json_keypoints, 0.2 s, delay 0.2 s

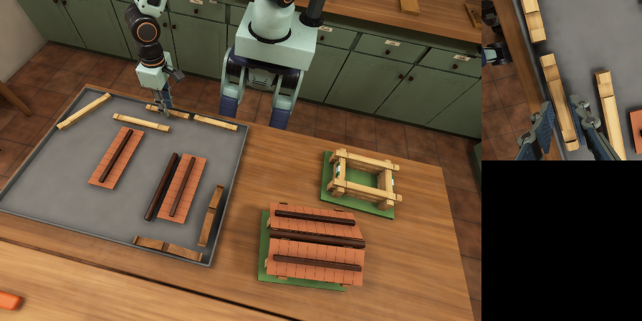R 352 -272 46, 0 0 -100, 100 1 0, 26. Base. Camera 840 53 671, -49 -5 -87, -23 97 8
{"arm": {"points": [351.9, -272.0, 165.7, 328.7, -271.9, 45.7, 374.7, -271.7, 45.7]}, "base": [0.0, 0.0, 0.000]}

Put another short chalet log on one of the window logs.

{"arm": {"points": [362.3, -272.0, 165.8, 339.2, -272.0, 45.8, 385.2, -271.8, 45.8]}}
